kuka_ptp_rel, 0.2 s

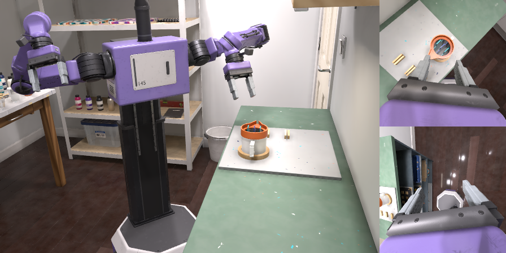R joints 114 127 121 142 -14 -137 -77, 240 -421 314, 43 -3 -90, -50 -84 -21, 94. L joints 129 72 65 136 54 84 35, 466 216 219, 55 -8 -83, -13 -99 1, 60. Torso joints 753. Base. Camera 1441 -513 584, -83 42 -37, 47 88 -4

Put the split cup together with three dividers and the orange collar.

R: PTP_REL {A1 0.00, A2 0.08, A3 0.12, A4 0.05, A5 0.13, A6 -0.04, A7 0.01}
L: PTP_REL {A1 0.25, A2 0.23, A3 0.09, A4 0.39, A5 0.04, A6 0.32, A7 -0.01}
